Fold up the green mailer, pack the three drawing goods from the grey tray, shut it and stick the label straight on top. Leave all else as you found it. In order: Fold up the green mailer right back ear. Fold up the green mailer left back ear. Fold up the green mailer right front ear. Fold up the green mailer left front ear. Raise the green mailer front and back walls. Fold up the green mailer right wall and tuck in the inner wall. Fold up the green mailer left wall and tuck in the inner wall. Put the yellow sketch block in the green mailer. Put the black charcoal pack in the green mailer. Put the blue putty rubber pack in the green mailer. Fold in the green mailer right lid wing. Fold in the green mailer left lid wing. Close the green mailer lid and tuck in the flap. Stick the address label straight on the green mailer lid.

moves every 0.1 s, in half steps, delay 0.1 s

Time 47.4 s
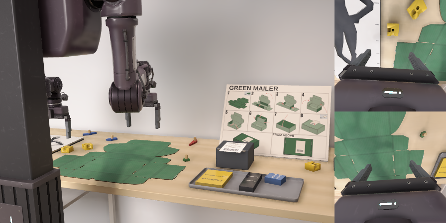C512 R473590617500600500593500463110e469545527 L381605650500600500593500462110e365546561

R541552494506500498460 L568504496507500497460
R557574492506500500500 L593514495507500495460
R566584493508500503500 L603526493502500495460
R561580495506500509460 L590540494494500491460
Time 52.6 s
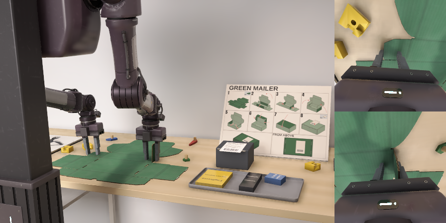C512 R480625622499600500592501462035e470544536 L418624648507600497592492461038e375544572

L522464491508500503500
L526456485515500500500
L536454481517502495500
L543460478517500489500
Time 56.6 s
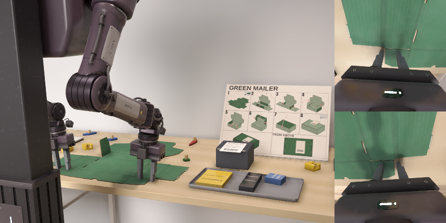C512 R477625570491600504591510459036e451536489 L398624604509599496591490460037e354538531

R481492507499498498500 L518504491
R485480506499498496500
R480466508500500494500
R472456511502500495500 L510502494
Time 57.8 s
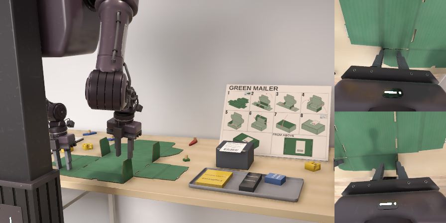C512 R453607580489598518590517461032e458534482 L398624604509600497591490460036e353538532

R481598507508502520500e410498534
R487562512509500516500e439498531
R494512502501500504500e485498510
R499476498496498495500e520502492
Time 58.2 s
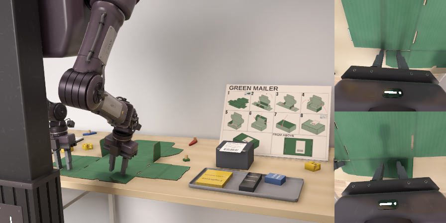C512 R451621581480596520588527461036e446534488 L399625604509600496591490460036e354538532

R513462495492498490500e544506486
R524462490488498487500e556508488
R534474484487500484500e564510493
R542490481484500483500e567510501
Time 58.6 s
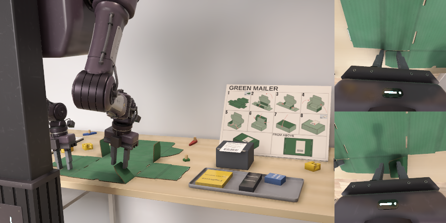C512 R456614579490599512590514460036e458536485 L399625604509599496591490460036e354538532

R542518481483498485500e559512513
R536542483484498487500e543514521
R523548488490500491500e523512521
R509542494494500496500
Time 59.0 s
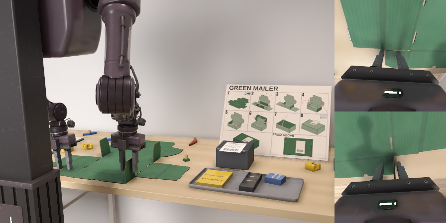C512 R463621575499600501591501460036e468538489 L399625604509600496591490460036e354538532

R501532497
R500520500
R500512500
hold
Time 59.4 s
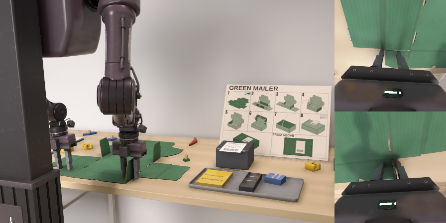C512 R463625575499600500592501460036e467539490 L399624604509599496591490460036e354538532

hold
L510504487500498500500
L518502480500496500500
L520492479499498503500
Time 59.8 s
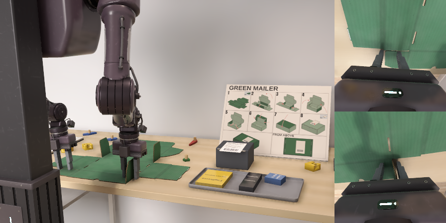C512 R463625575499600500592501460035e467539490 L400625602509600497592491462038e352538532

L516478485502500506500
L522464489504500505500
L527456487505502502500
L537456485506502498500
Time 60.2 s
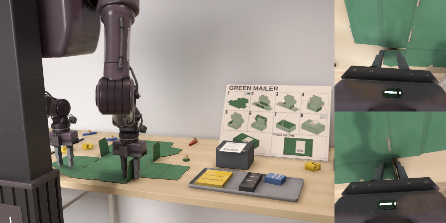C512 R464625575499600500592501460035e467539490 L401618601503600501593498462038e343537536

L545460482506500493500
L555470476506500489500
L562482473505502485500
L573500468500502478500
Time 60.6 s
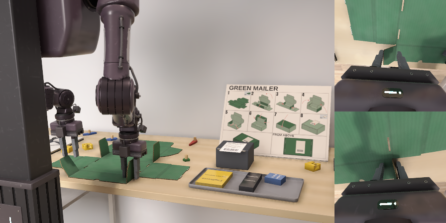C512 R464625575500600500592500460035e467539491 L409609598506600507593497462038e336536541

L579520466493502473500
L571552467491502471500
L550580475490500476500
L515596490491498482500
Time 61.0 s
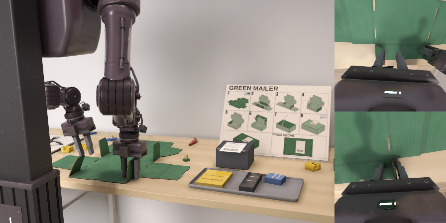C512 R464625575499600501592502460036e467539491 L424615591522597502590480462036e349536530

L516558498494500481500e550496475
L503514497498500494500e512498497
L498474501499500509500
L488462507502502514500
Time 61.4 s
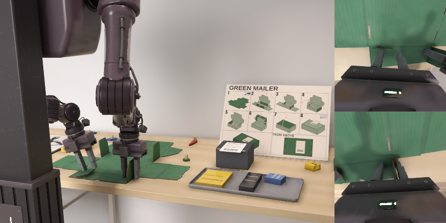C512 R464625575499600500592501460035e467539490 L425619591526597500590476463036e353536529

R499510498 L475462512502502516500
R503496497499498498500 L463474515502500521500
R509480494499496498500 L455488518501500523500
R507460497 L455502518503502523500
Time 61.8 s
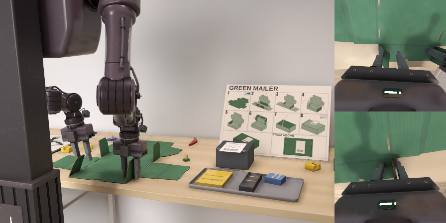C512 R465623575499600500592501461036e467539489 L418613594511599501592490462036e343538538

R503454497 L463512515504500520500
R499470498 L475512508503500512500
L490504502501500504500
R499498498 L499500498
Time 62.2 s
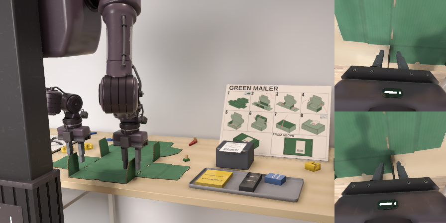C512 R465616575500600500592500461036e469538488 L412615596501600503592500462036e339539545

hold
R499500498
hold
R499500498506498498514 L502500506504496499500
R499498498517492493500 L506498521509488496500
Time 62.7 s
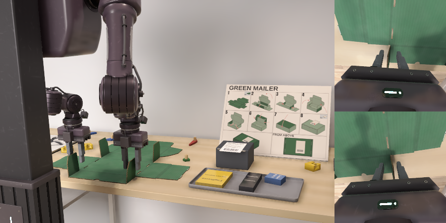C512 R465616575500600501592500462036e470537487 L413615597502600504593500462036e339539546

R500498496528488489500 L511496539512482493500
R500498494536486488500 L518494549515478490500
R499496492540484486500 L523494557516480491500
R499494492542484485500 L527494567512488493500
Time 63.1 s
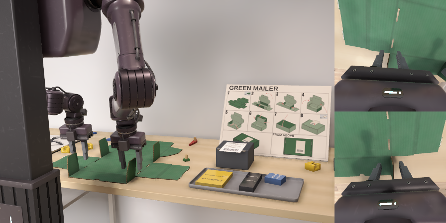C512 R465616574507597523596500471050e485531479 L416614606506599514597498476036e341540550

R500496494541484484500 L530494574507496495500
R499498496541484479500 L530494574501502497500
R499500498539488473500 L527496573494506500494
R499500498536492471500 L525498572484508502500
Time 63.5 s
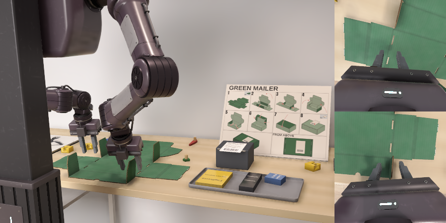C512 R465615573516583553598493482050e491527476 L422613623508598517597496478036e353544556

R500500500535494469500 L522502565474510504500
R501500502537496468500 L519504553467512505500
R498500501529498475500 L514502535473508502500
R496498500513498490500 L505500513487504501500
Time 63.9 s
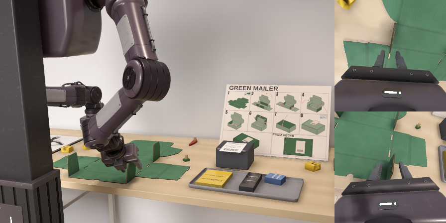C512 R465615573530561573595476482050e483530477 L428614636506600496596493471030e374545566

L498498501
R499500498508502499474 L498498505496502501500
R500504500526504500500 L506502526482506503500
R501504502540508503500 L512506540469508504500
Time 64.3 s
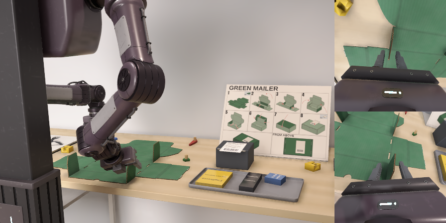C512 R465615573532554578594475479050e481531478 L428614638504599489595493469030e379544572

R501504504542508509500 L516506545465510505500
R500504504542508513500 L514504540470510506500
R498504501538508513500 L510502530476508503500
R497502497530506510500 L504506516481506501494
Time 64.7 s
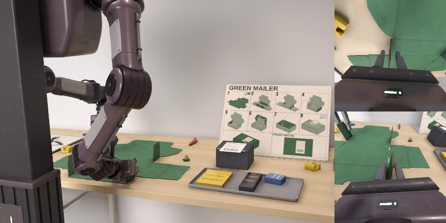C512 R466617574534529589594491467024e470535482 L432616648499594466593488465030e390534594

R499500496522504506500 L500512500490504502500
R499500498514504503476 L497514493496500501470
R499500498507502501500 L498508494500500500500
hold
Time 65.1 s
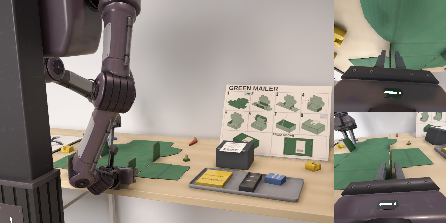C512 R465617574536517592593500464024e464537486 L432618649497591458592486464012e392530600

hold
hold
hold
hold
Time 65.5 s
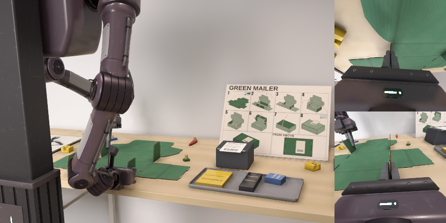C512 R465617574536517592593500464003e464537486 L432618649497591459592486464002e392530600

hold
hold
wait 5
R502498499491500504500 L499498498
R503496503481500507500 L499496496502500499500
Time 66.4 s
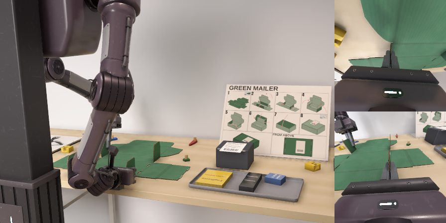C512 R466617574535520591593501464002e466536484 L432618649498591459592486464002e392530600

R504496505473500509500 L499494496510500498500
R503496507468500511500 L498490494520500496500
R503496507465502514500 L496486491527500493500
R503496507465500514500 L494484490534500493500
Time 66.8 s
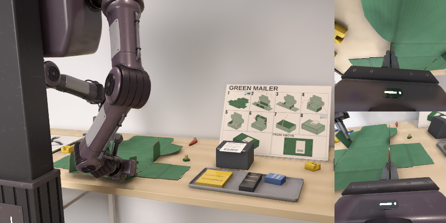C512 R467616576533544584593500464002e477532478 L432616648500596472592488462002e388537588

R504498509464500512500 L493484488536498492500e445538427
R504500509464502512500 L495484487537498491500e437530435
R502500510463502515500 L495484487537500489500
R502502510463502515500 L495486487537500489500
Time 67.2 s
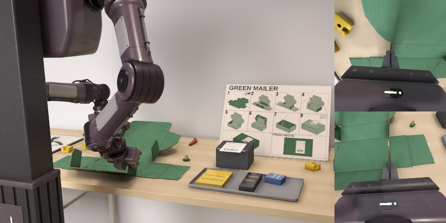C512 R467615579526568569593501464002e484530477 L431613645507600500592494461002e374544573

R504502509464500512500 L494486485537498489500
R504504509464500512500 L493486483537498489500
R504504509465502514500 L493488483537498489500
R504506509465502514500 L493492481537498489500
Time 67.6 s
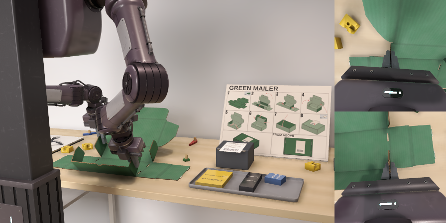C512 R468616581518586547593501464002e485531480 L430610641514595528592498462002e355545567

R504508509464500512500 L494494481537496489500
R504508509464500512500 L494494479536498488500
R504508509466502512500 L494494479536500488500
R504510509467502513500 L492496480533500487500
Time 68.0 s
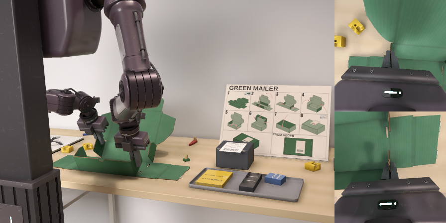C512 R469617583508597522593500464002e479537487 L428609637521582554593500464002e340541571

R505510507465502514500 L491498478533500487500
R503512507466502512500 L491500478535500486500
R503512507468500511500 L492502480535502486500
R502512506470500512500 L493502481535502486500
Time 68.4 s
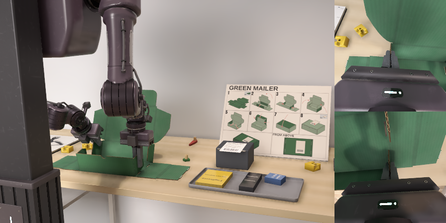C512 R470618585498600495593500464002e467543500 L427609633528562573593500464002e337540568

R501510504478502509500 L493504483532500487500
R501508502485502506500 L494504485528500489500
L495506487521500494500
L496506489514500497500
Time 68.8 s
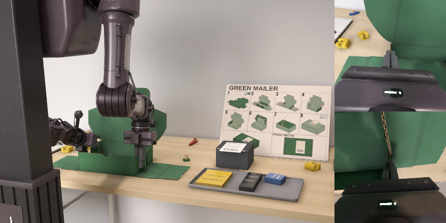C512 R470619586493598483593500463002e464544508 L425610629533542585593500464002e340542564

L497510493507500497500
L497512493504500499500
L498514494502500499500
L498516494504500499500
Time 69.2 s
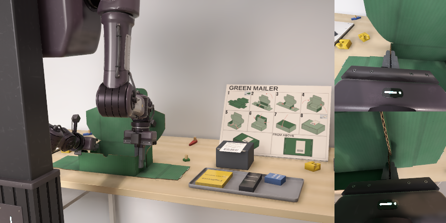C512 R470619586493598483593500463002e464544508 L425610629534537586593500464002e342542563

L498518494
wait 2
R499502498500500500521
R499500498500500500524
R501498497
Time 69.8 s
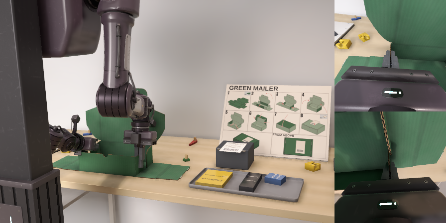C512 R470619586493598483593500463002e464544508 L425611629534537587593500464002e342542563

hold
hold
R498496501501502497500
R501472504514504488500
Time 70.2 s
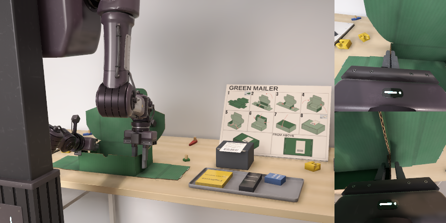C512 R470619585494598484593499463026e464544507 L425611629534537587593500464002e342542563

R504446505527506476500
R506436504534504471500
R509436505538502472500
R522446500542498476474
